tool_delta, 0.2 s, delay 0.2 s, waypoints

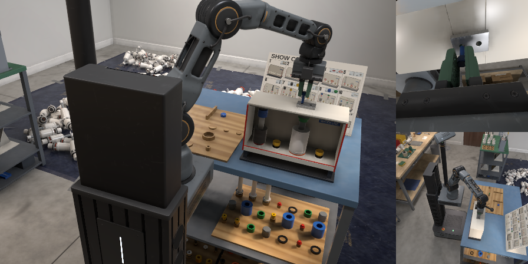R 364 420 1055, 0 100 -1, 92 0 -38, 12. Base. Camera 701, 2 48 88, 100 -3 0

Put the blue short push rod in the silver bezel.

R500500510500501500493 B500500500
